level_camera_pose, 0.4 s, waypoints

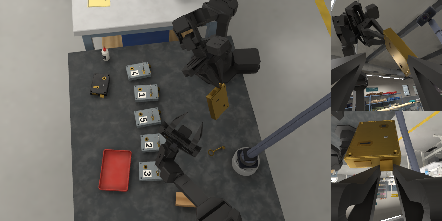R 174 939 587, 55 66 -51, 67 2 74, 15. L 107 1060 524, 45 -80 40, 82 19 -54, 54. Camera 1400, 2 89 46, 100 -2 0
R543735397555566449567502574015 L527765381545420540582519446054

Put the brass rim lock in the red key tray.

R543734394557563447565505576004
